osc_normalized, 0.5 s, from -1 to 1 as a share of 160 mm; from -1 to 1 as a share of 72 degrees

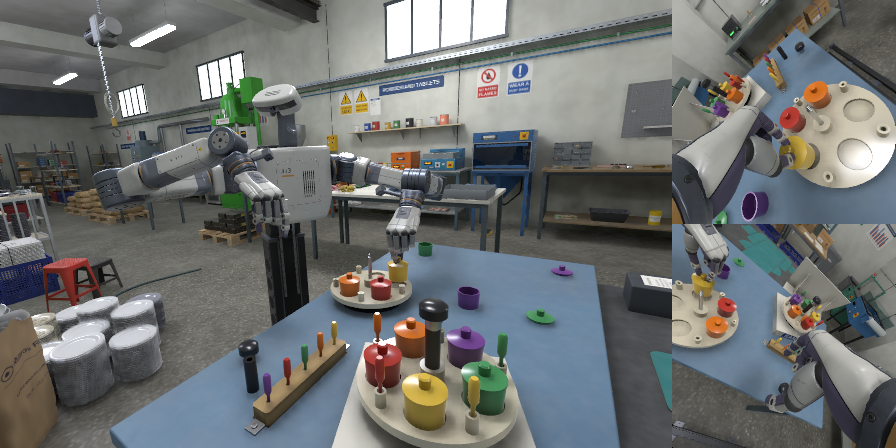R 499 -220 238, 0 0 -100, 91 42 0, 47, tips 15 4 124, 15 89 125, 6 43 74, -10 40 66, -22 39 60. L 552 102 117, 1 0 -100, -50 87 -1, 4, tips 15 -32 124, 16 -57 126, 6 -45 63, -10 -42 56, -22 -42 51. Base. Camera 1217 -420 416, -87 44 -23, 47 88 -5

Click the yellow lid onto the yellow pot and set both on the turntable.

[0.000, 0.000, 0.000, 0.000, 0.000, 0.000, 0.02, 0.000, 0.000, 0.000, 0.000, 0.000, 0.000, 0.000, 0.000, 0.000, 0.000, 0.000, 0.000, 0.000, 0.000, 0.000, -0.005, 0.003, -0.040, 0.000, 0.000, 0.000, 1.00, 0.000, 0.000, 0.000, 0.000, 0.000, 0.000, 0.000, 0.000, 0.000, 0.000, 0.000, 0.000, 0.000, 0.000, 0.000, 0.000, 0.000, 0.000]
